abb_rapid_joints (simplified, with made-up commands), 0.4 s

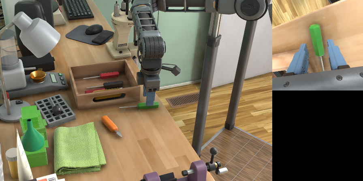R joints 71 84 -97 121 81 -94 88, 715 -139 49, -7 -8 -99, 62 78 -11, 41. Torso joints 422. Camera 1602 559 878, -62 -53 -58, -66 75 3
MoveAbsJ [71.4,83.7,-96.7,120.6,81.2,-93.9,88.0], v10, fine, tool0;
g_MoveTo 41.2;
Set_torso [422.4];

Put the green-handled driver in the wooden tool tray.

MoveAbsJ [71.6,82.9,-97.8,120.3,79.9,-93.3,87.7], v30, fine, tool0;
